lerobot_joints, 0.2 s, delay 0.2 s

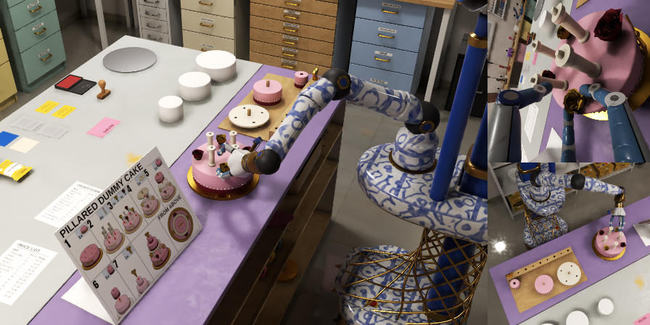R joints -32 59 41 74 84 -84 121, 580 381 119, 77 -34 -54, -49 22 -84, 44, tips 0 -37 147, 24 14 148, -22 12 147. Torso joints 498. Base. Camera -163 1659 1245, 37 -71 -60, -88 -47 0
{"j1.pos": -32.0, "j2.pos": 59.1, "j3.pos": 40.9, "j4.pos": 74.3, "j5.pos": 84.2, "j6.pos": -83.9, "j7.pos": 121.0, "grip.pos": 31, "thumb_x.pos": 0.0, "thumb_y.pos": -37.1, "thumb_z.pos": 146.5, "index_x.pos": 23.8, "index_y.pos": 14.3, "index_z.pos": 148.3, "middle_x.pos": -21.8, "middle_y.pos": 12.0, "middle_z.pos": 147.4, "t1.pos": 498.2, "forward.pos": 0.0, "left.pos": 0.0, "turn_left.pos": 0.0}

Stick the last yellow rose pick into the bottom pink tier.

{"j1.pos": -32.0, "j2.pos": 59.1, "j3.pos": 40.9, "j4.pos": 74.4, "j5.pos": 84.3, "j6.pos": -83.8, "j7.pos": 121.0, "grip.pos": 35, "thumb_x.pos": 0.0, "thumb_y.pos": -37.2, "thumb_z.pos": 146.5, "index_x.pos": 29.7, "index_y.pos": 17.2, "index_z.pos": 148.2, "middle_x.pos": -26.4, "middle_y.pos": 14.8, "middle_z.pos": 146.9, "t1.pos": 498.1, "forward.pos": 0.0, "left.pos": 0.2, "turn_left.pos": 0.0}
